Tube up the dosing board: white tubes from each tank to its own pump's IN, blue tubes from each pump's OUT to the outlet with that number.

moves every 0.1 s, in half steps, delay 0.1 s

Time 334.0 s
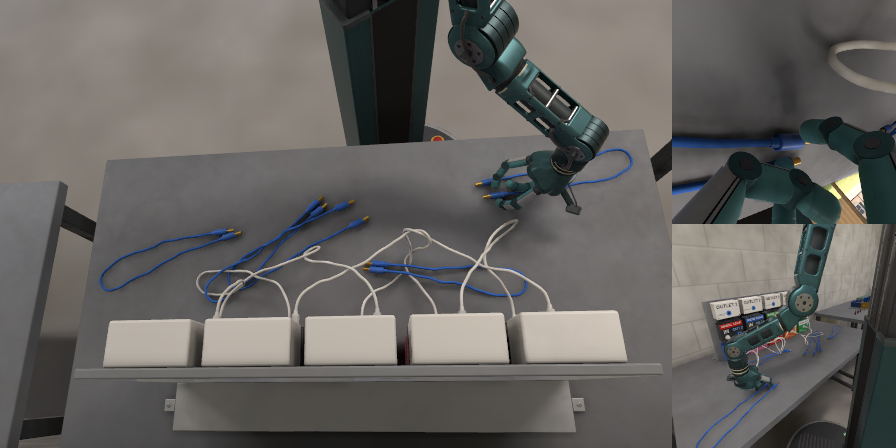C570 R561759351437577494423437493034t500529606i521512653m480512653e538668386

hold
hold
hold
Ri484490497m517490496
Ri482489494m518490494
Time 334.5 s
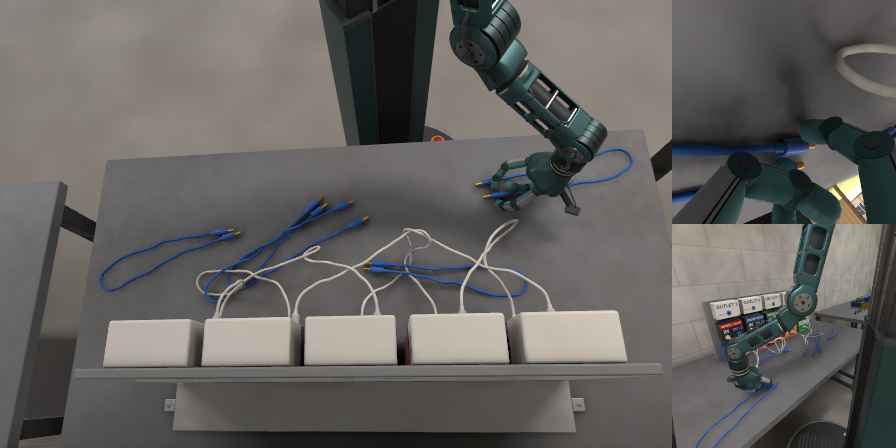C570 R561760351437578494423437493034t500529606i520512653m480511652e538668386

Ri482490493m518490493
Ri479488488m519489490
Ri478487486m520489488
hold
hold
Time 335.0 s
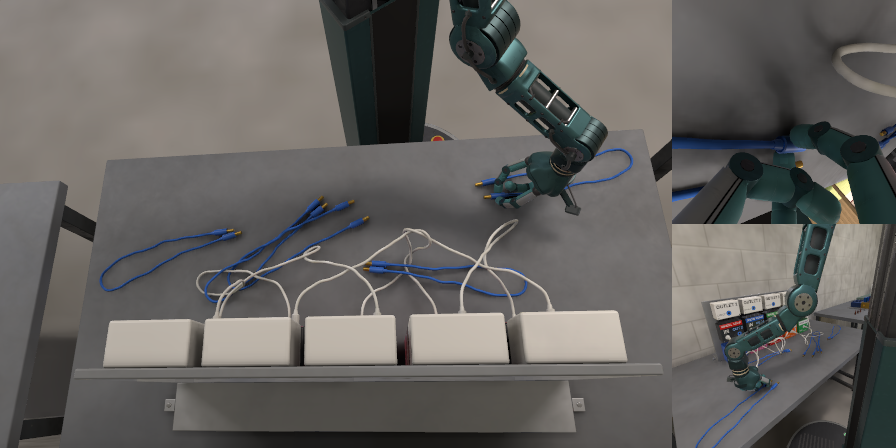C570 R561759351437577494423437493021t500529606i513507653m489506652e538668386

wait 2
R500488500
R500470500
R500444500
R500428500
R500432500
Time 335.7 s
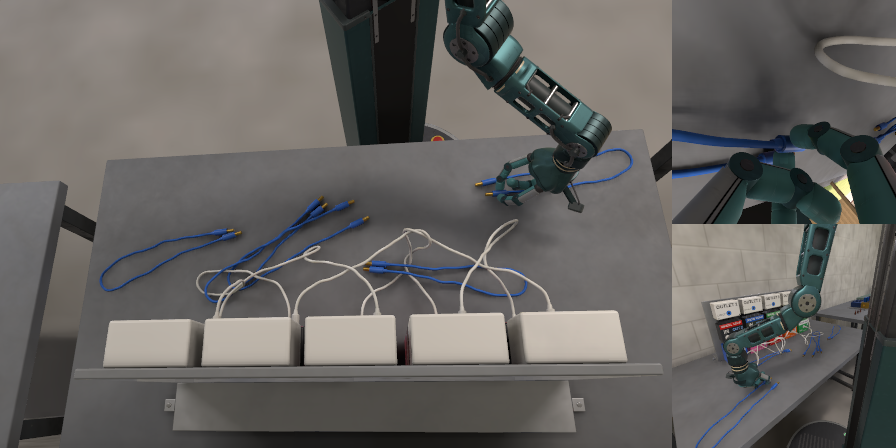C570 R561751351437578494423437493021t500529606i513507653m490506652e533669389

R498448500
R500470500
hold
hold
hold
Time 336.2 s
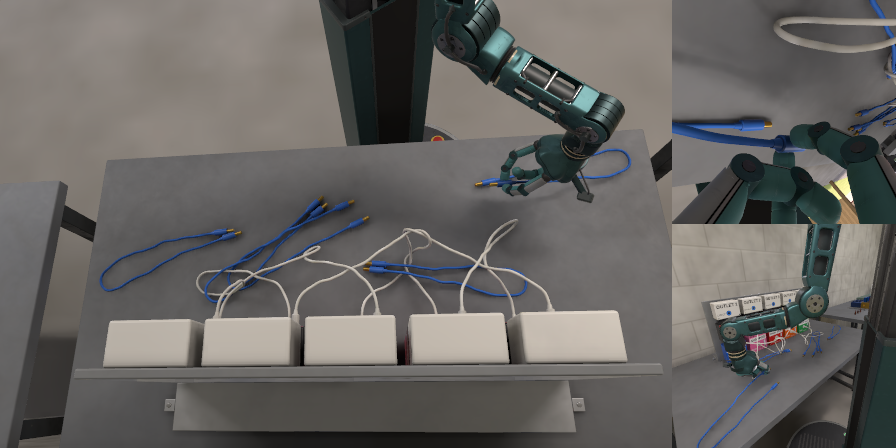C570 R561742351437578494423437493021t500529606i513507653m490506652e531670391

R493486487500486500500
R485468471502470500500
R478452458502458498500
R473442448500450498500
R468438445500444498500
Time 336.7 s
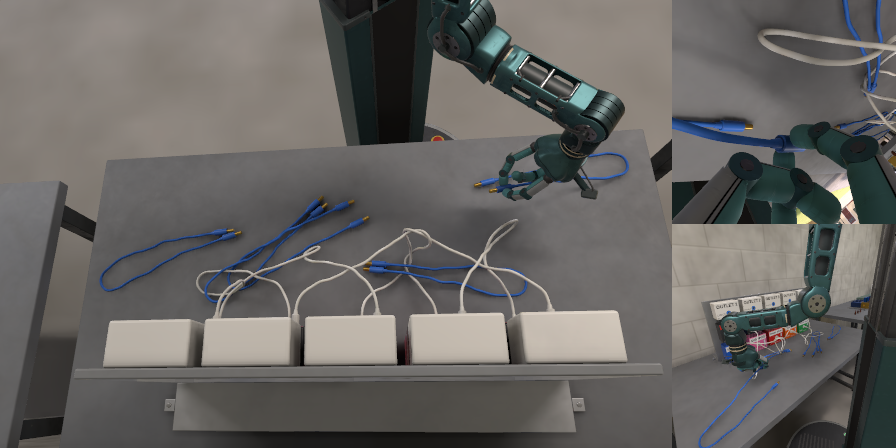C570 R558735344441578481426438475021t500529606i513507653m490506652e527670393

R468438443500442498500
R470440443498442496500
R470444443498446496500
R472452442495448494500
R472460442495450494500
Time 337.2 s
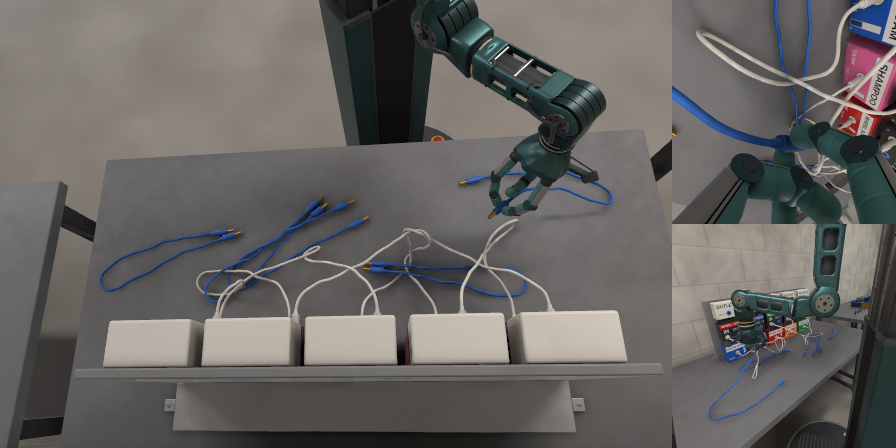C570 R550720329461580455444440443021t500529606i513507653m490506652e523670397

R474466444495452492500
R476472442497454490500
R478480440495454486500
R480490436494454484500
R485502431494456482500
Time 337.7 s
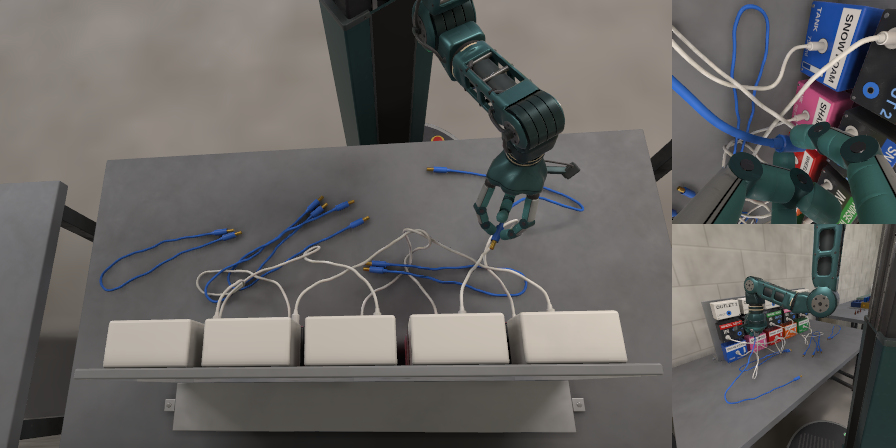C570 R545713314491580441466442426021t500529606i513507653m490506652e523670395

R489512425494458480500
R495524428494464479500
R499530434496474478500
R508528443498484484500
R513522450501492492500
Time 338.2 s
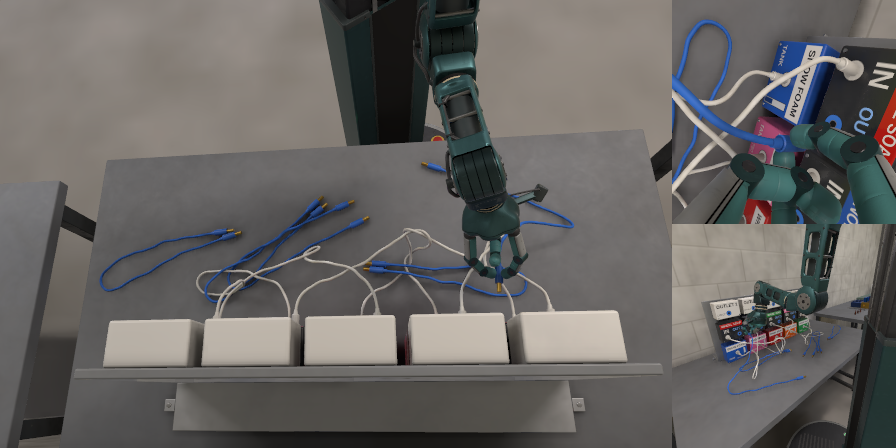C570 R544717296524576440479444420021t500529606i513507653m490506652e523669381

R518514458
R517508466
R510504481
R503500494
hold
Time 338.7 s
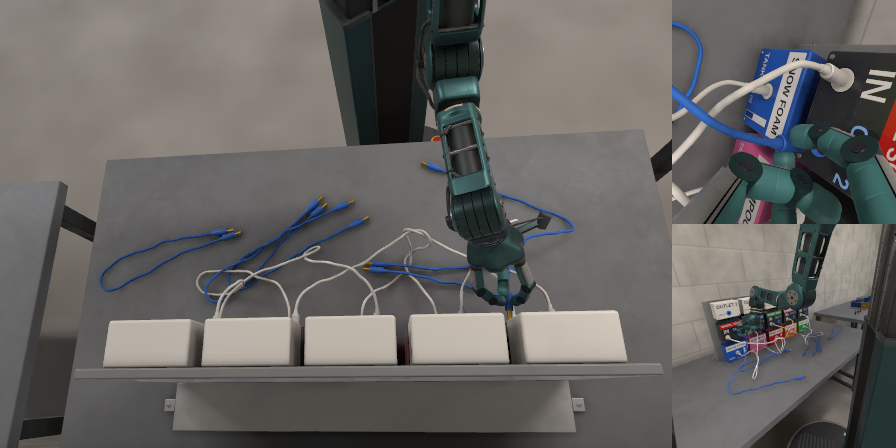C570 R547720287527576441480445419021t500529606i513507653m490506652e524667373

hold
hold
R498502498498496498500
R493502495498494498500
R493502493
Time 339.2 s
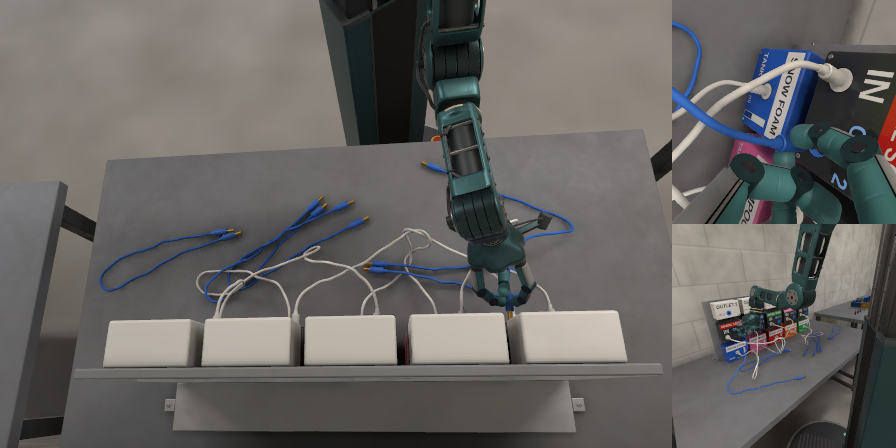C570 R547720287529575441481444419021t500529606i513507653m490506652e524667373

R497498490500498500500
R499500492
R501500492
R501500490
R501498490
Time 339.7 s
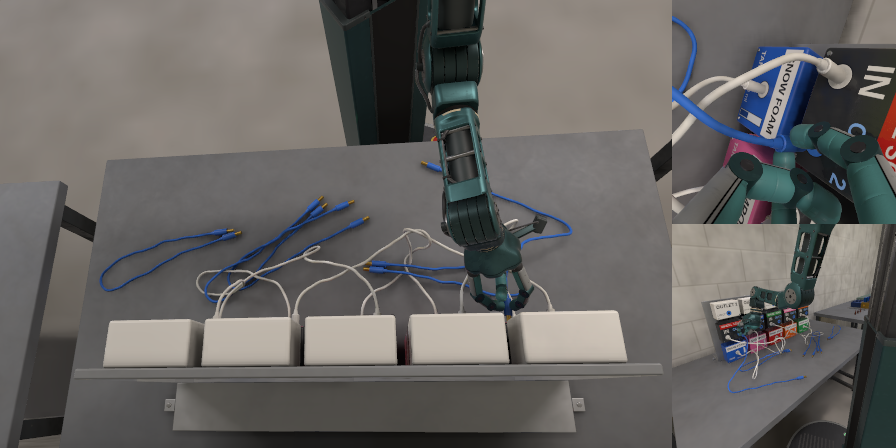C570 R546721285530575441482444419021t500529606i513507653m490506652e524666371

R499500490
R499500492
hold
hold
hold
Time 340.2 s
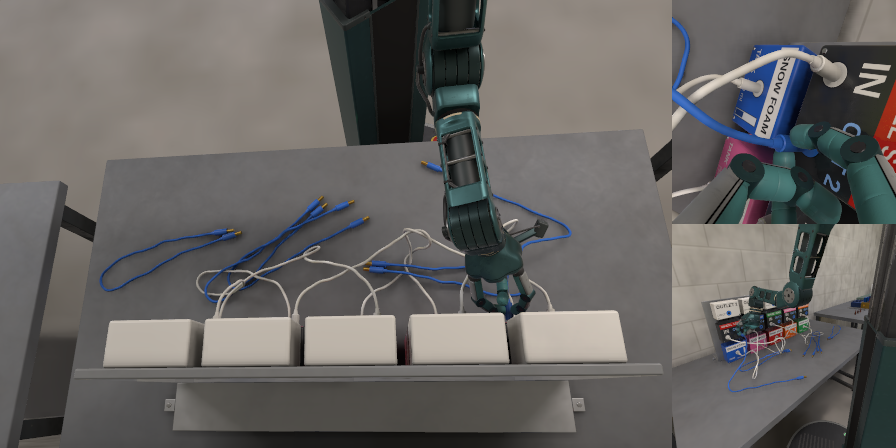C570 R547720283530575441482444419021t500529606i513507653m490506652e524666369

R500500498
hold
R500500496
R499500490
R500500484
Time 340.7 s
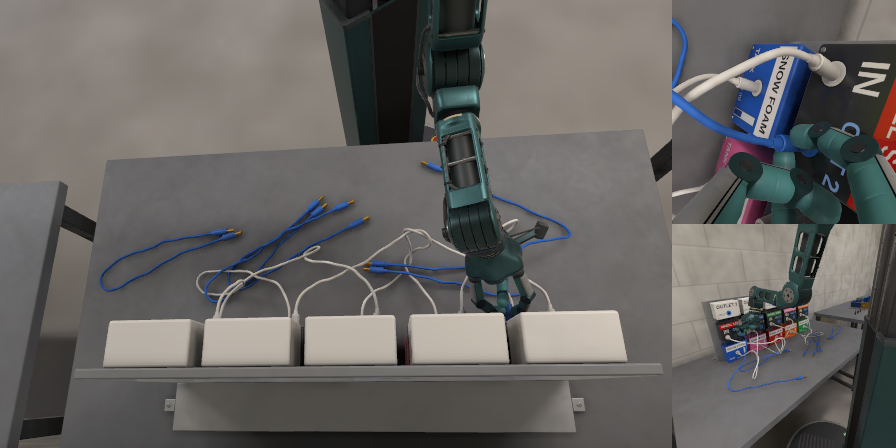C570 R547720282529575441482444419021t500529606i513507653m490506652e524665368

R500500482
R501500486
hold
hold
Ri497498497m502499497
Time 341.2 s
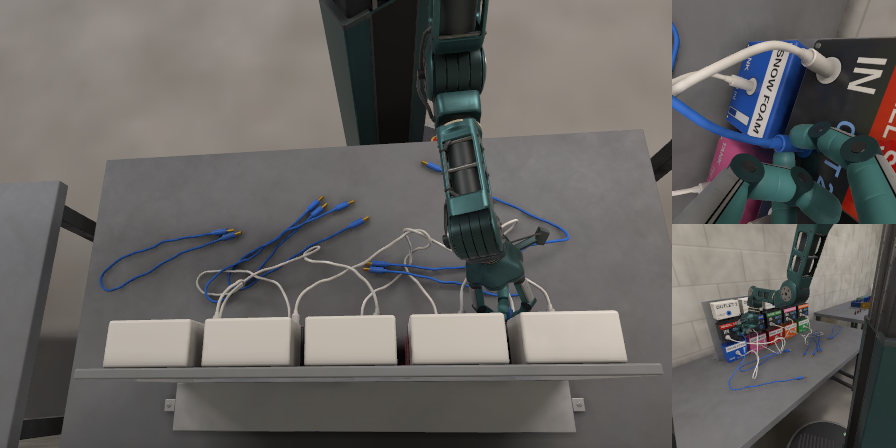C570 R547720280530575441482444419021t500529606i513507652m490506651e524664365

Ri513507500m488507499
Ri512507498m488507498
Ri514508499m488507498
Ri503502501m494503502
Ri498499503m500500503
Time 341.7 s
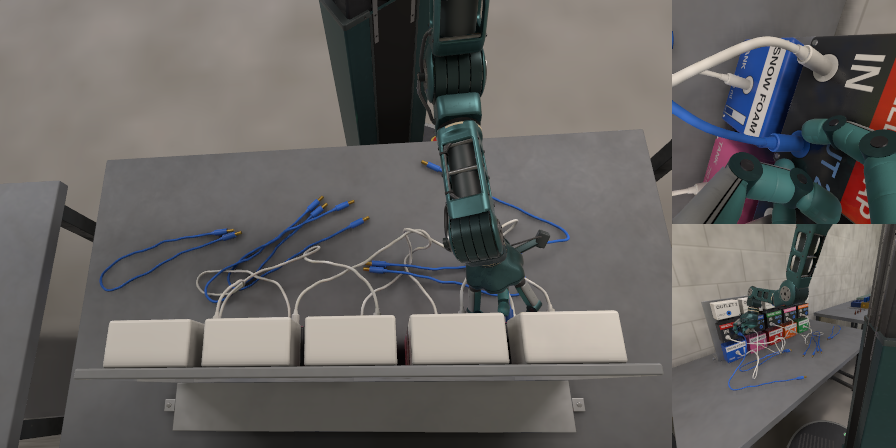C570 R546720279529575441482444419038t500529606i524514650m478513649e524664365

Ri491495503m503499503
Ri494496502m505497503
Ri498499500m503498501
Ri501501499m501500500
Rm499501499
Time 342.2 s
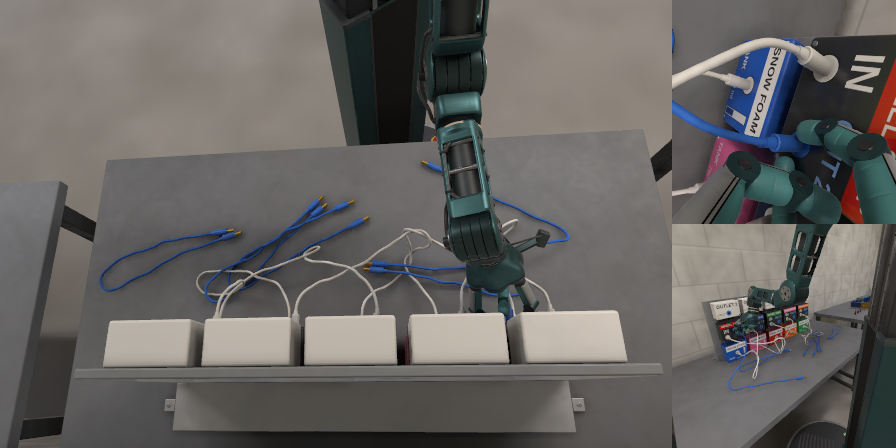C570 R547720279529575441482444419032t500529606i518511654m481511653e524664365

Rm498501498
R500500502m499501499
R501504512m499500500
R502506524
R503506532m500500501
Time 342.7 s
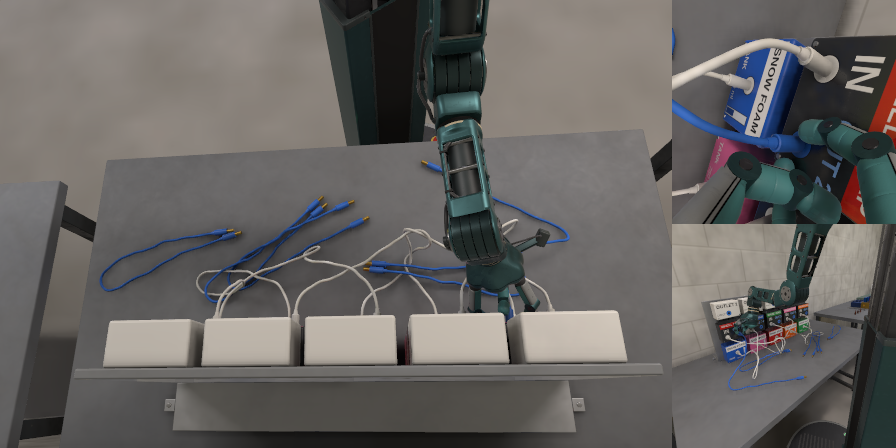C570 R547721281529575441482444419034t500529606i520511653m480512652e524665367

R505504532
R504504520
R501502508
hold
hold
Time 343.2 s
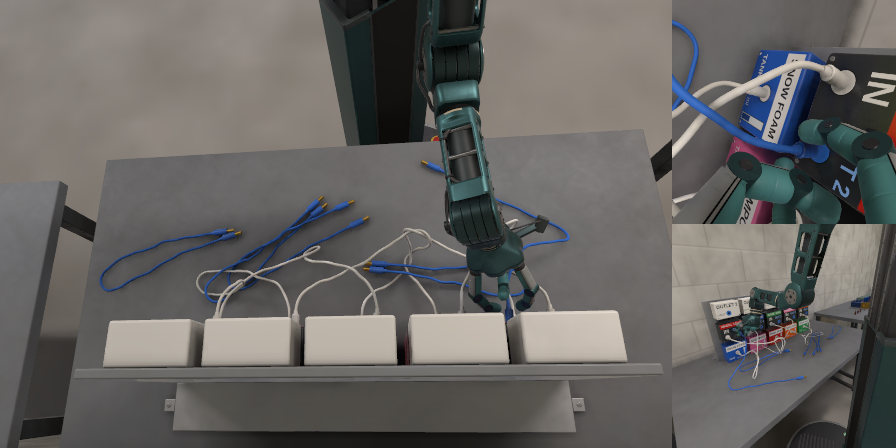C570 R547722286529575441482444419034t500529606i520511653m480512653e524666372

Ri491495500m508495500
Ri477487487m522487489
Ri476486485m524486485
Ri481489486m521488485
Ri483490485m519489485
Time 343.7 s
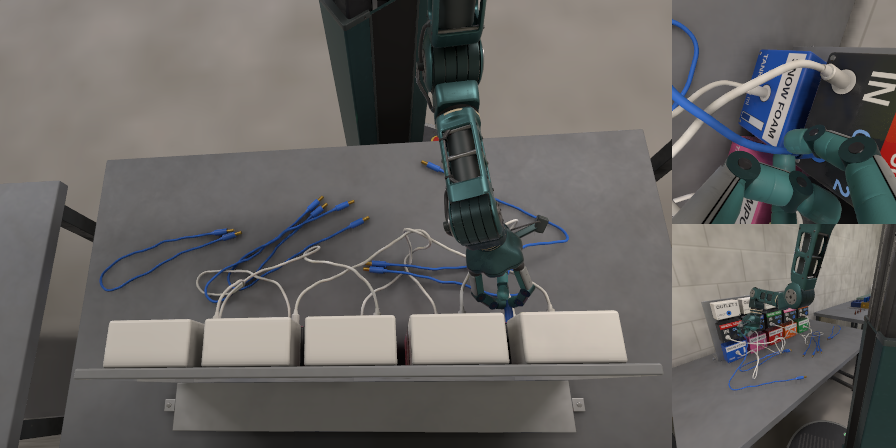C570 R547722286529575441482444419016t500529606i508504648m491505648e524666371

hold
Ri483490486
hold
hold
R501498490
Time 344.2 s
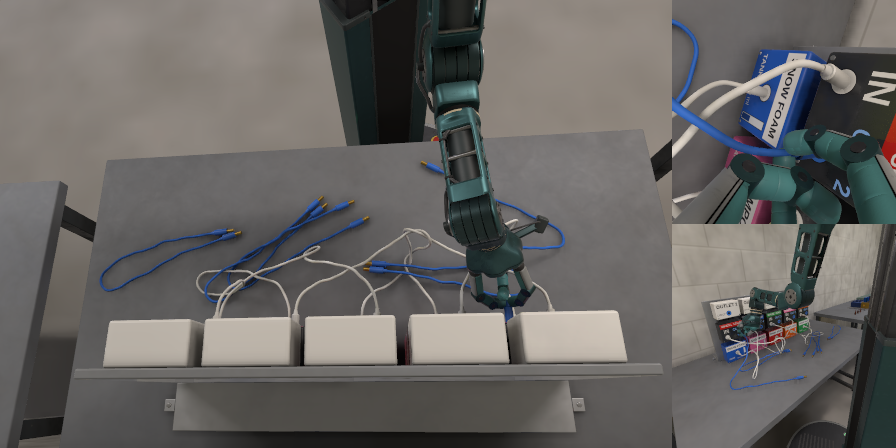C570 R547722286529575441482444419015t500529606i508504647m491505648e524666371

R500500478
R499500472
R499496468m521488482
R500494460i479488482
R501494452
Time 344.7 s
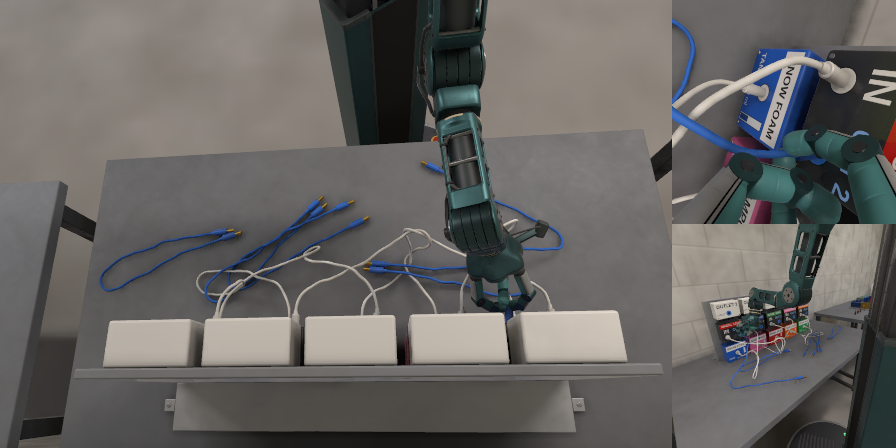C570 R547722284530576443482445418015t500529606i507504646m492505646e524665367

R499494452
hold
R499492454
hold
R500492456
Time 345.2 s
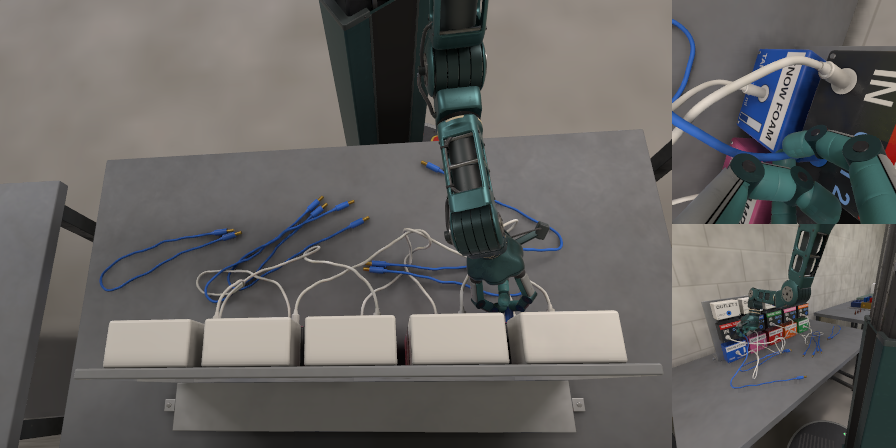C570 R548723284530577443482446418015t500529606i507504644m492505645e524664366

R499492468
R498492480
R499492492
R498492502
R499492506
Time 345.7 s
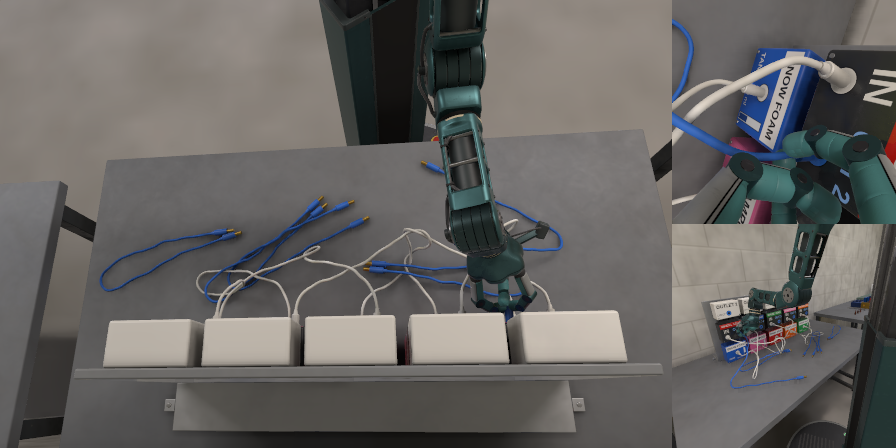C570 R548722284529576442482445419015t500529606i507504645m492505645e524666369

R499494506
R499496506m521488483
hold
hold
Ri513508507m488507507
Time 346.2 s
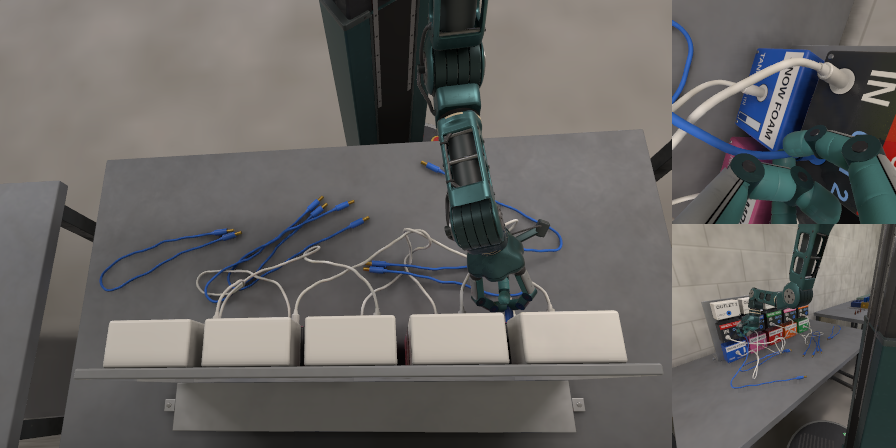C570 R548722284529575441482444419015t500529606i507504645m492505646e524666370

hold
hold
hold
hold
hold
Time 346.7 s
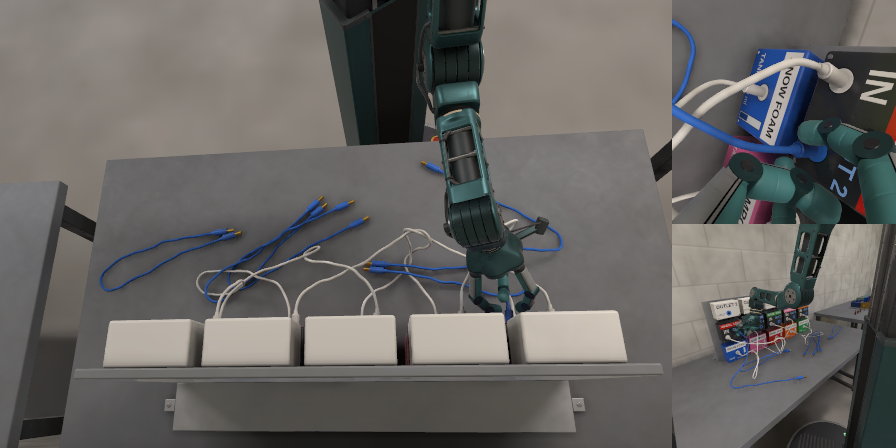C570 R547721285529575441482444419034t500529606i520511652m480512653e524666371

hold
hold
hold
R495486511
R490472523
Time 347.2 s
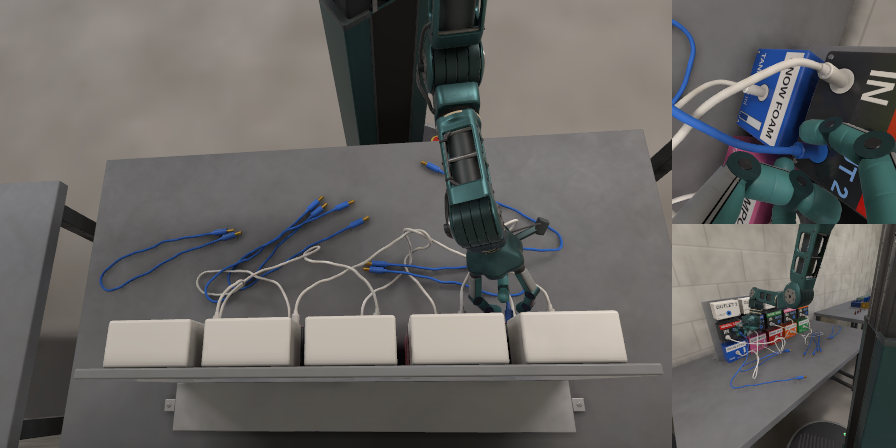C570 R547721285529575441482444419034t500529606i520512652m480512653e524666371

R484462540500504500500
R483460554502512500500
R483462572506522499500
R486468586510532497500
R494480599516542496500
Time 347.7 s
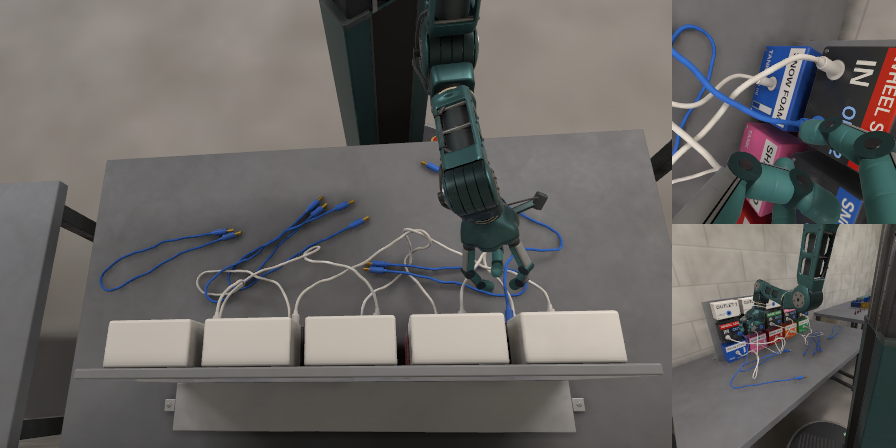C570 R543713296525576440475446420034t500529606i520512652m480512653e523669382

R500490604522548496500
R504500604525550493500
R506508600529550493500
R510514598531550493500
R511516593534548495500
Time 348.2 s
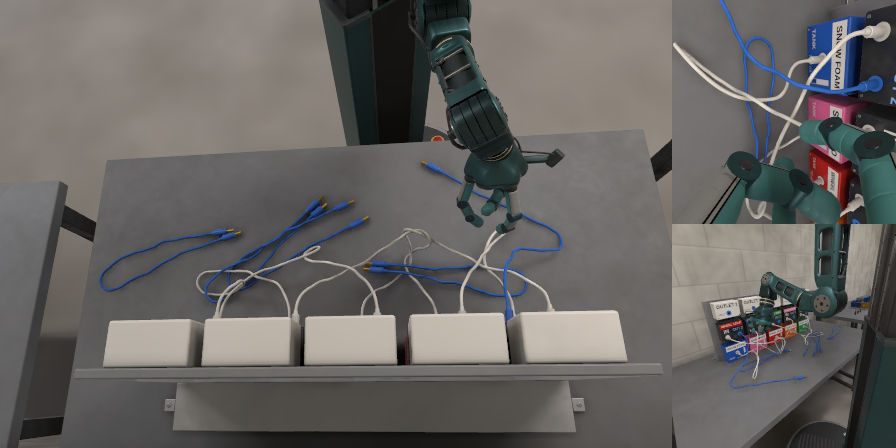C570 R543711325503588452438464430034t500529606i520512652m480512653e521670405

R512518585534544497500
R511518575532540497500
R510516565528536499500
R508512556524530500500
R506510544518524500500
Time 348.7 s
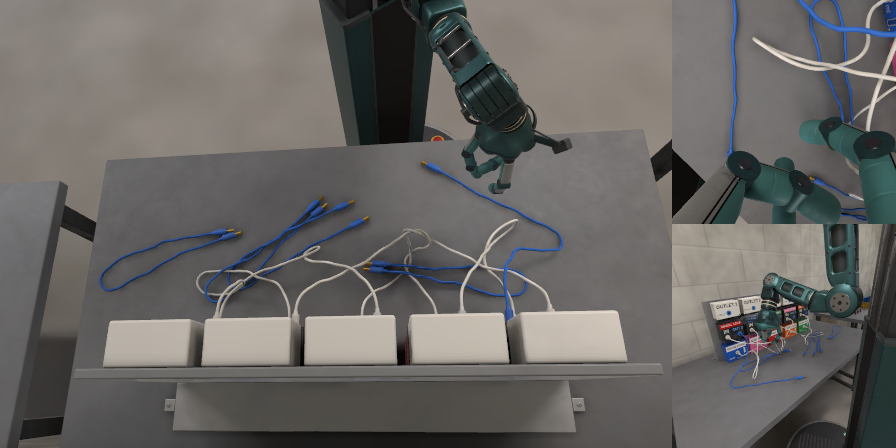C570 R546716346492597479415482450034t500529606i520512652m480512653e518669413

R505508534514518501500
R504504520508510499500
R501502508504504500500
hold
hold
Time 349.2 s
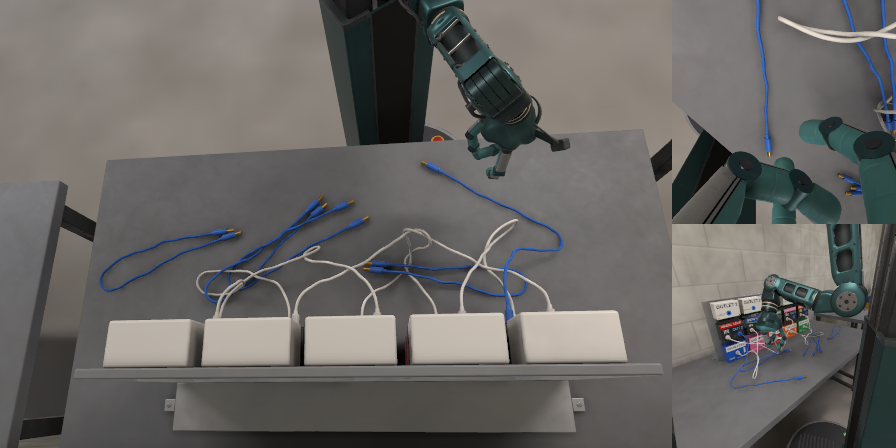C570 R546717353490599488410486459034t500529606i520512652m480512653e517668414

B499500501
B494500508
B483500520
B470499536
B458498551
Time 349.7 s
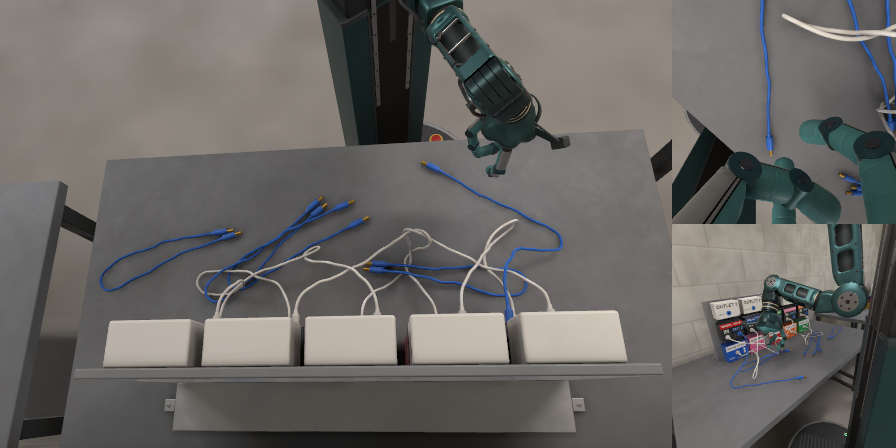C570 R547717355490599488411486457034t500529606i520512652m480512653e516668417

R496496510 B450497562
B442496569
B438496574
B437496575
B439496574
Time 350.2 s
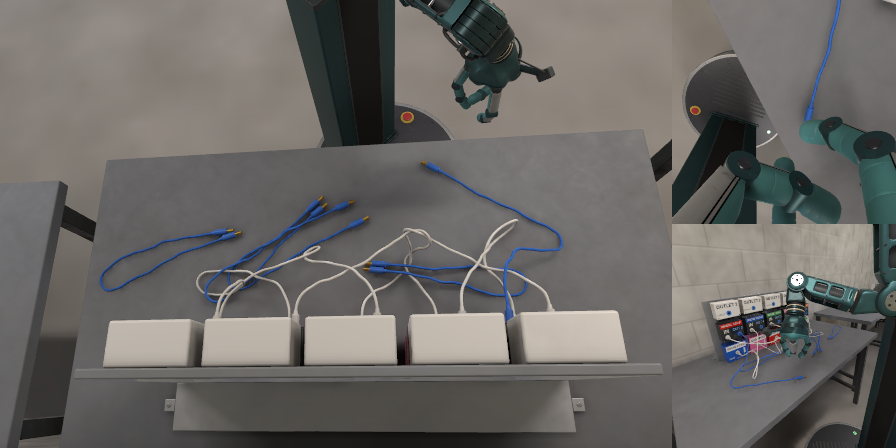C570 R542717390494599486425486436034t500529606i520512652m480512653e494668443

B442496570
B449497562
B458497550
B469498537
B481499522
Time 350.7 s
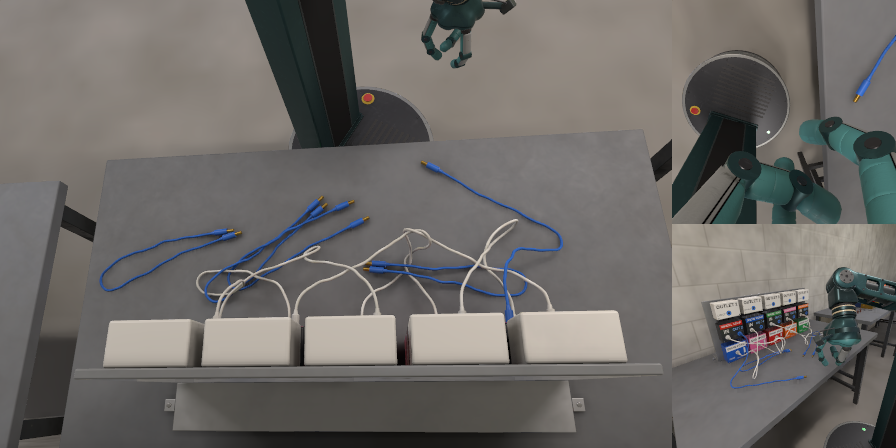C570 R531717417497599485440486421034t500529606i520512652m480512653e477668457

R505502493
B500499495
B503499485
B503499475
R497500501 B505499466
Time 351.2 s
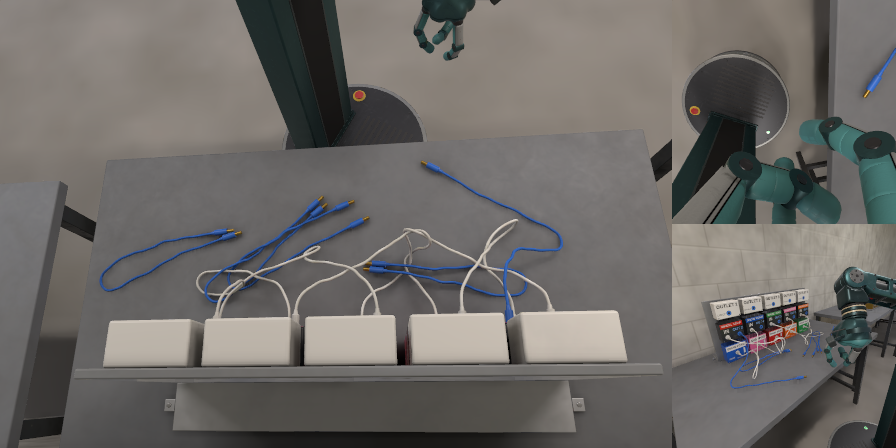C570 R529717419497599485441486420034t500529606i520512652m480512653e473668459

R496500500 B505499457
B507499449
B507499441
B509499434
R500500498 B509499429
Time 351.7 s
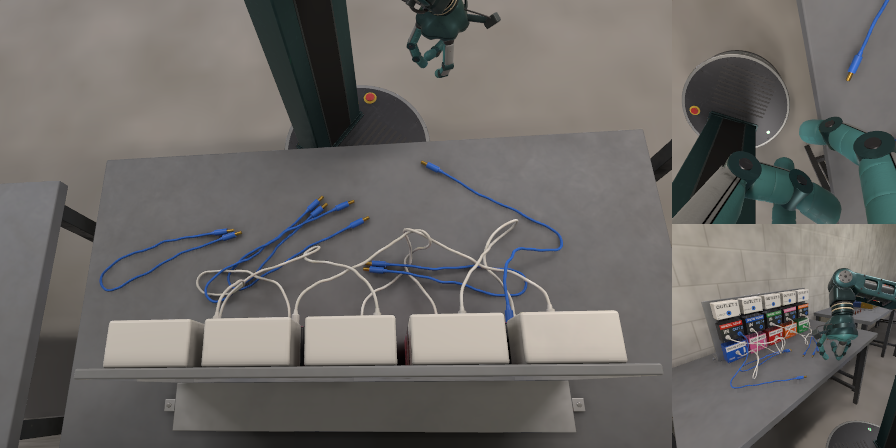C570 R523717407494599486427486433034t500529606i520512652m480512653e477668456

B510499424
B510498420
B511498417
B511498416
B510498416
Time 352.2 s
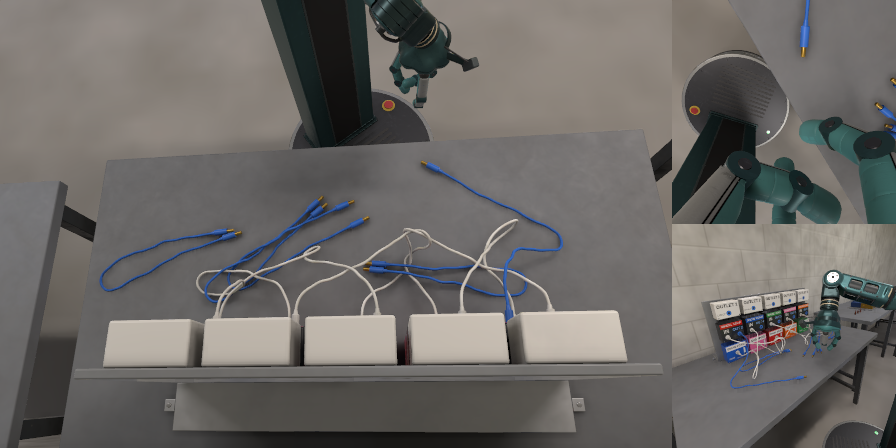C570 R512717391491599488413486453034t500529606i520512652m480512653e480668452

B510498416
B510498418
B510498421
B509498426
B509498430
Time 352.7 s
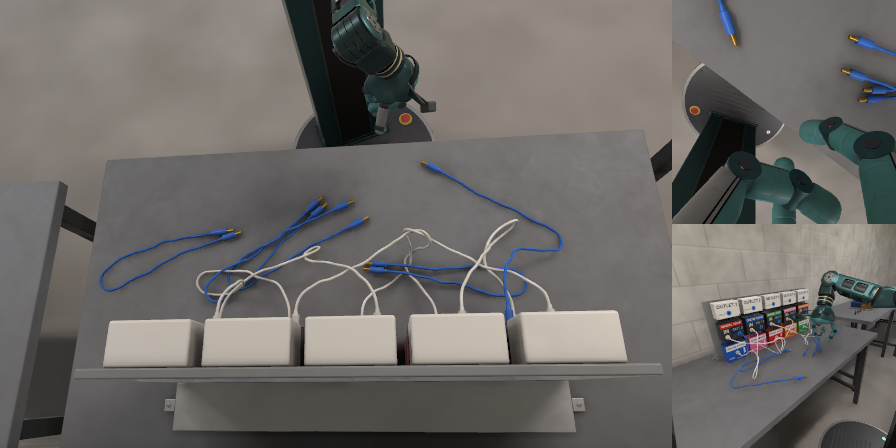C570 R493717377487599491402486484034t500529606i520512652m480512653e482668444

B508498436
B507498444
B505498451
B504498458
B503498467
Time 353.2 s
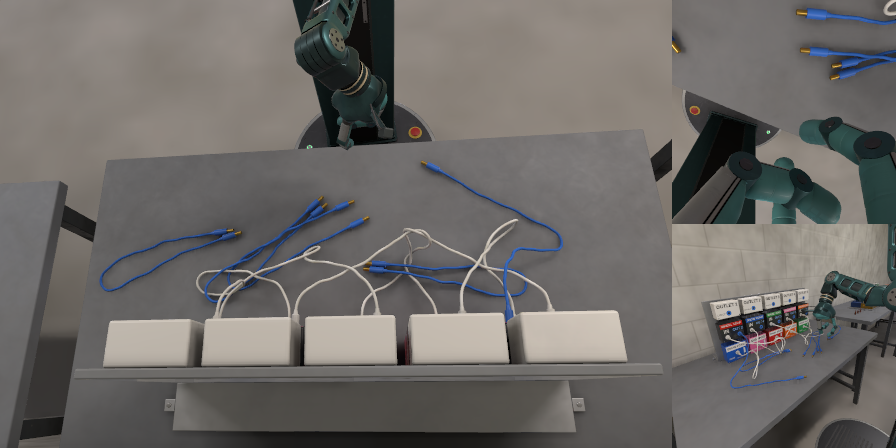C570 R480717371486599494401486503034t500529606i520512652m480512653e483668439

B502498476
R503500500 B501498487
hold
hold
hold
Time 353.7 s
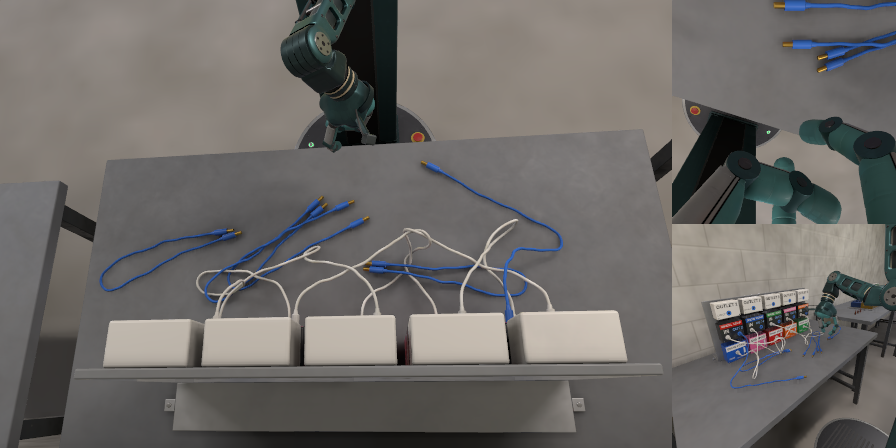C570 R476717370486599495402486510034t500529606i520512652m480512653e483668438

hold
hold
hold
R500504500 B500500500
R500516500e500516500
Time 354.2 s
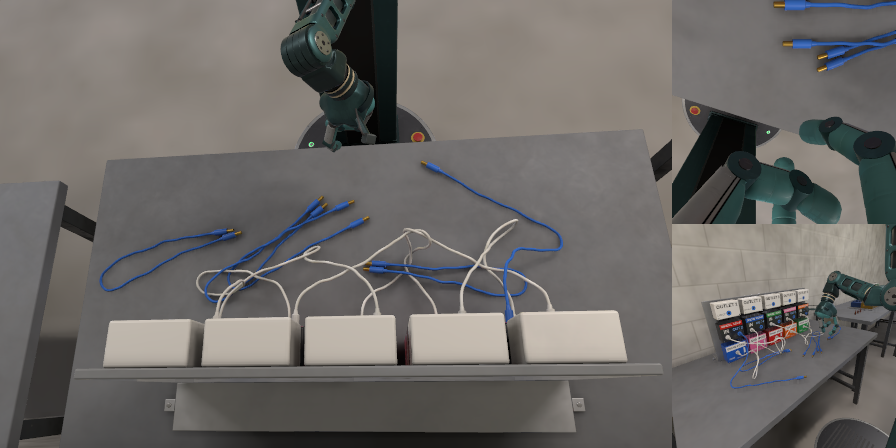C570 R476717370485599495402486510034t500529606i520512652m480512653e483668438

R500530500e500532500
R500538500e500542500
R500530500e500534500
R500516500e500518500
hold
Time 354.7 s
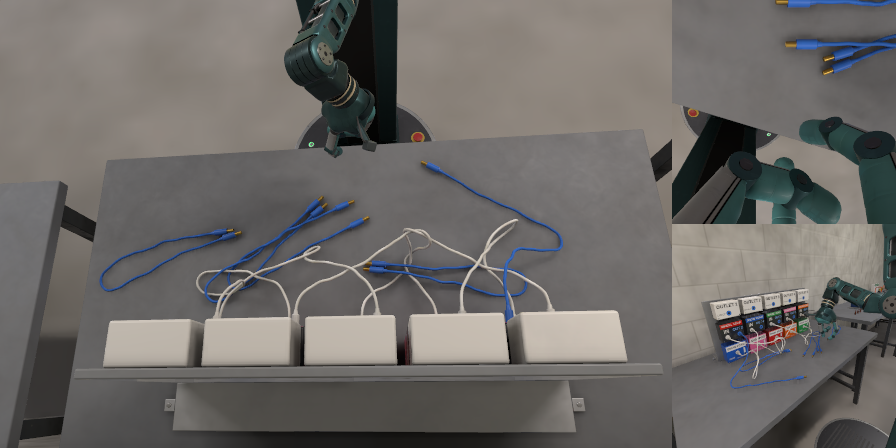C570 R476724370485599495402486510034t500529606i520512652m480512653e483676438

hold
hold
hold
E507500
E529500
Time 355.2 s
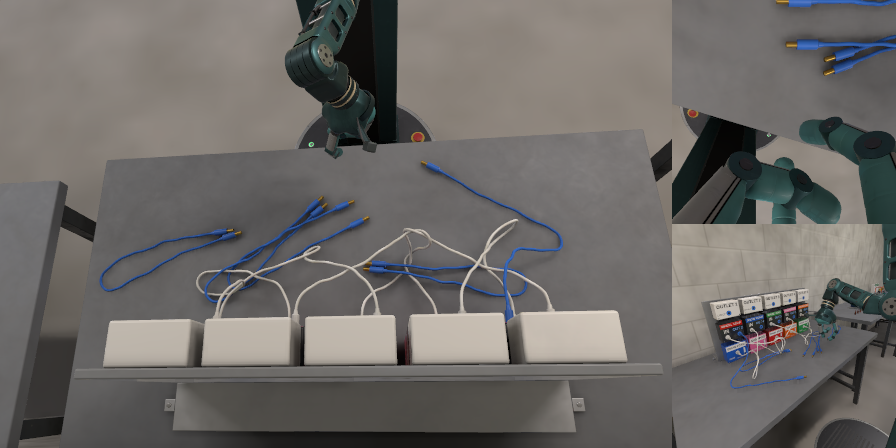C570 R476725370485599495402486510034t500529606i520512652m480512653e483676438

E563500
E595500
E614500
E614500
E593500
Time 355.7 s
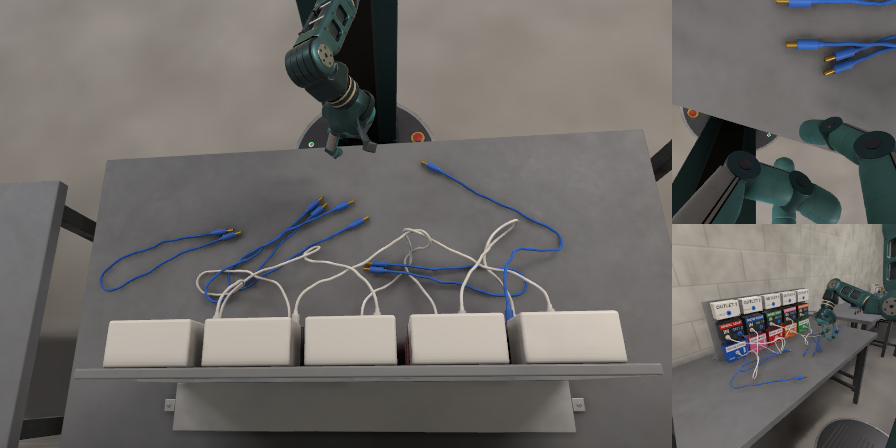C570 R476725370485599495402486510034t500529606i520512652m480512653e483676438

E559500
hold
hold
hold
hold
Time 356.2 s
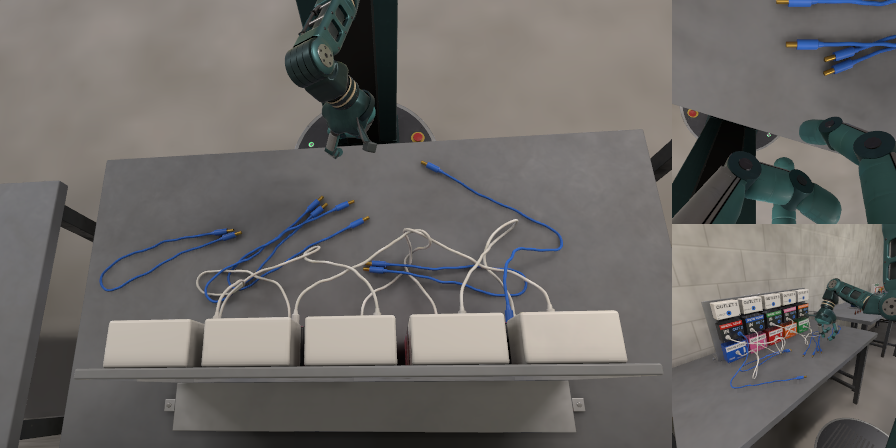C570 R476725370485599495402486510034t500529606i520512652m480512653e483676438

hold
hold
R514500498506500502500
R528502495512500502500
R544502493518502504500
R554502493522502508500
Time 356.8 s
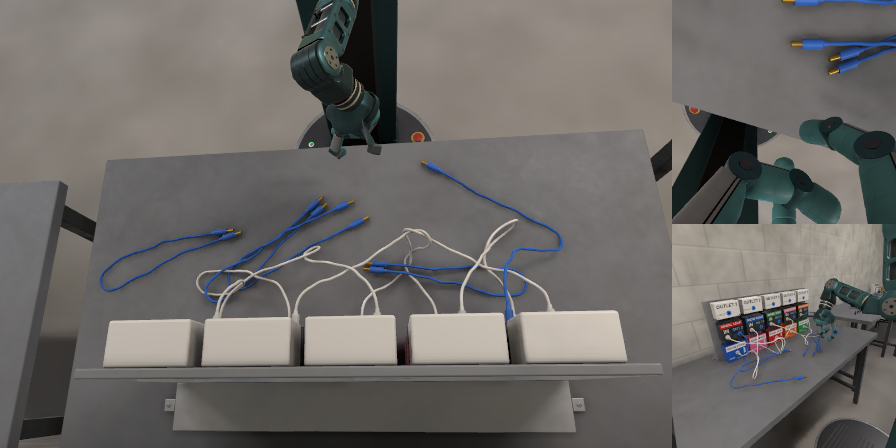C570 R478725370484599499402485510034t500529606i520512652m480512653e481676437

R564502493522504512500
R572500495522508514500
R578502495520514518500
R582504496518518522500
R588506496512522526500
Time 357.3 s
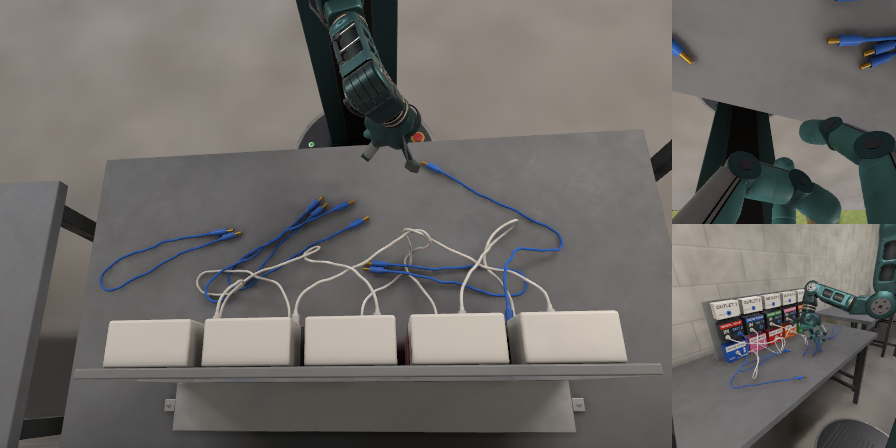C570 R497725369471594520406468512034t500529606i520512652m480512653e479678420

R592510496507528530500
R596518498501532534500
R594526498493534534500
R578534499489528528500
R558540499490522520500
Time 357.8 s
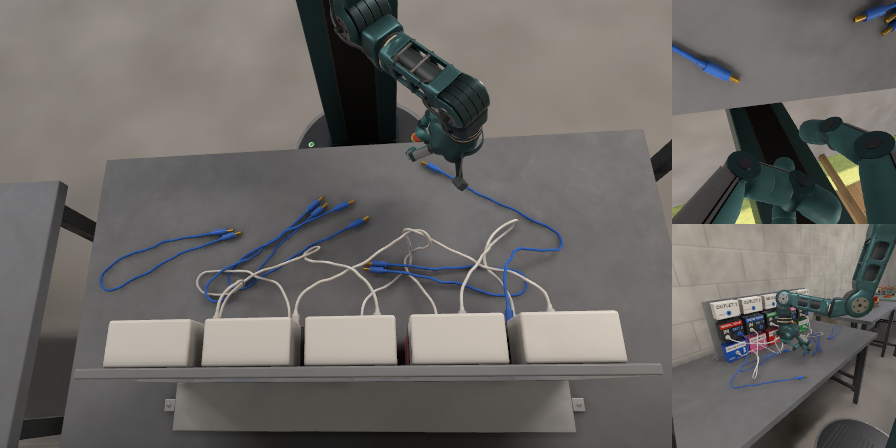C570 R518729368454583532423445531034t500529606i520512652m480512653e489676407

R536544501492514512500
R520546500494508506500
R506544500
R500536500
R498522500
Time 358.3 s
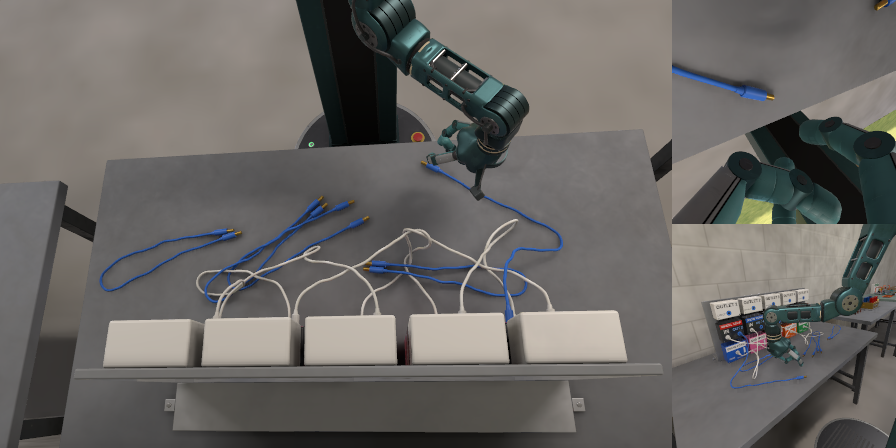C570 R527740368448579533434439543034t500529606i520512652m480512653e498673402

hold
hold
R500500500500500498500
hold
R500502500
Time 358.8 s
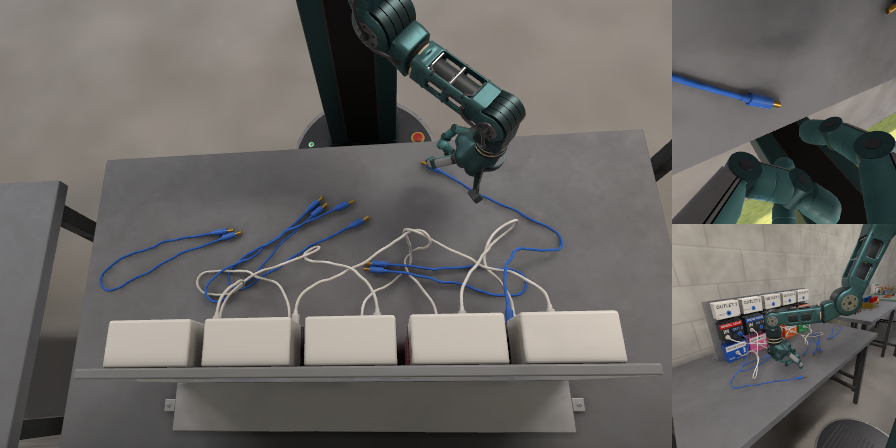C570 R527742368449579533433439543034t500529606i520512652m480512653e498673402

R500510500502498502500
R500520500504498506500
R500530498504498508500
R502538496504498506500
R500542498504500506500
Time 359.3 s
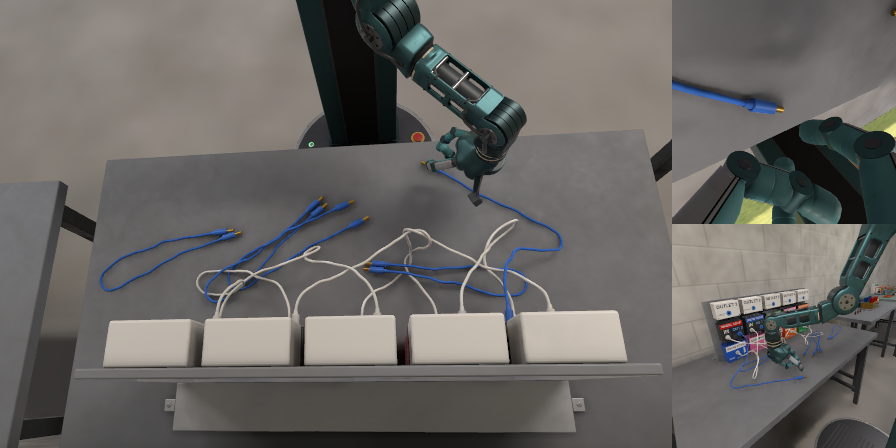C570 R527747368445577534435436541034t500529606i520512652m480512653e502671398

R500540498502502504500
R500536498502502502500
R500532498
R500528500
R500524500
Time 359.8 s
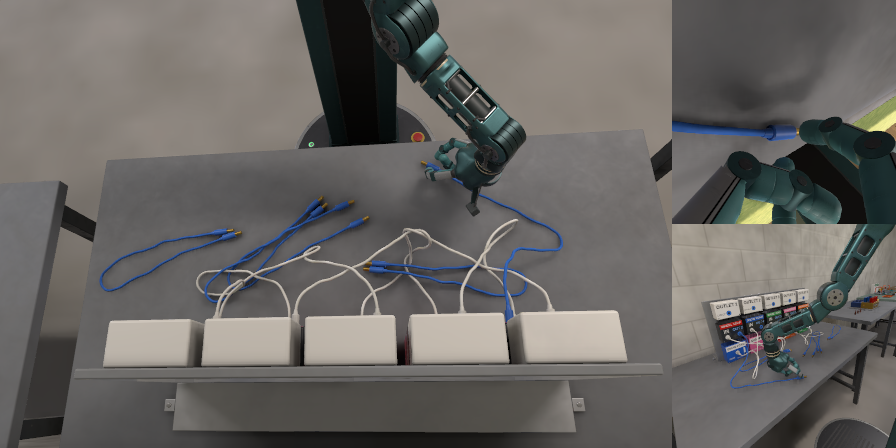C570 R526757368443574536438433540034t500529606i520512652m480512653e508667392

R502516500
R500512500
hold
R500502500
hold
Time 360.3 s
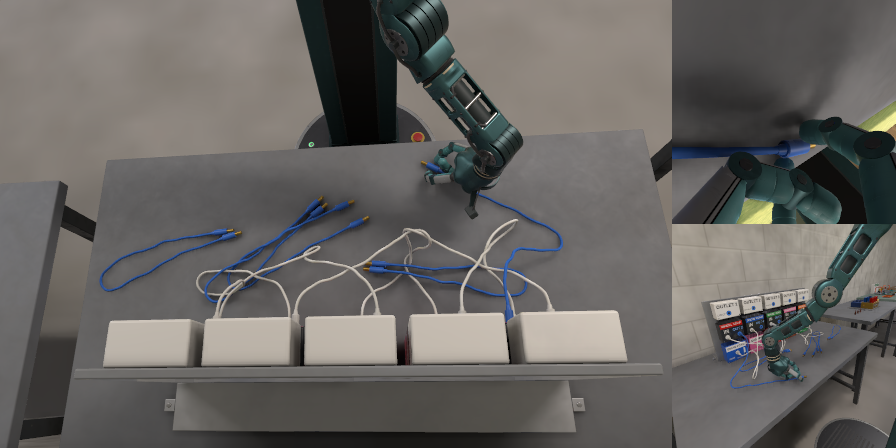C570 R527760368444574536437433540034t500529606i520512652m480512653e510666391

hold
Ri491495500m509495500
Ri482490494m518489494
Ri481489493m519489492
Ri480488489m518490491
Ri479488488
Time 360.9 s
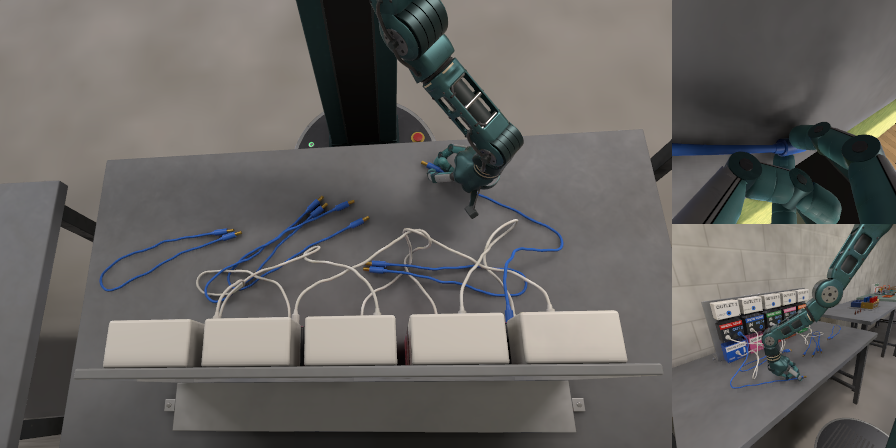C570 R527760368443574536437433540022t500529606i512507651m487507652e510666391

Ri479488487
hold
hold
hold
R502490500
R502472500
